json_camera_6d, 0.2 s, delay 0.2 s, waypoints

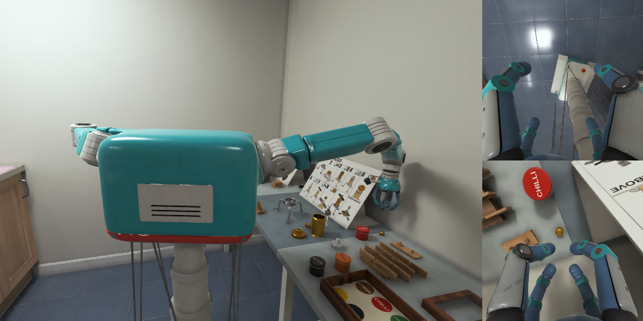R 613 194 983, -2 97 22, 77 -13 62, 32, tips 0 -23 123, 22 0 123, 0 22 123, -23 0 123. L -369 108 1062, -2 97 25, 53 -20 83, 106, tips 0 60 123, 60 0 123, 0 -59 123, -60 0 123. Base. Camera 532, 2 -97 -23
{"right": {"position": [0.613, 0.194, 0.983], "rotation": [-0.632, -0.187, 0.752, 0.775, -0.126, 0.620], "gripper": 0.032, "thumb": [0.000, -0.023, 0.123], "index": [0.022, 0.000, 0.123], "middle": [0.000, 0.022, 0.123], "ring": [-0.023, 0.000, 0.123]}, "left": {"position": [-0.369, 0.108, 1.062], "rotation": [-0.850, -0.150, 0.504, 0.525, -0.198, 0.828], "gripper": 0.106, "thumb": [0.000, 0.060, 0.123], "index": [0.060, 0.000, 0.123], "middle": [0.000, -0.059, 0.123], "ring": [-0.060, 0.000, 0.123]}, "base": [0.000, 0.000, 0.000]}

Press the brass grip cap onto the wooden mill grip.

{"right": {"position": [0.611, 0.268, 1.001], "rotation": [-0.668, -0.182, 0.721, 0.744, -0.138, 0.654], "gripper": 0.032, "thumb": [0.000, -0.023, 0.124], "index": [0.023, 0.000, 0.123], "middle": [0.000, 0.023, 0.123], "ring": [-0.023, 0.000, 0.123]}, "left": {"position": [-0.369, 0.108, 1.062], "rotation": [-0.850, -0.150, 0.505, 0.526, -0.195, 0.828], "gripper": 0.107, "thumb": [0.000, 0.060, 0.124], "index": [0.060, 0.000, 0.123], "middle": [0.000, -0.060, 0.123], "ring": [-0.060, 0.000, 0.122]}, "base": [-0.001, 0.000, 0.000]}
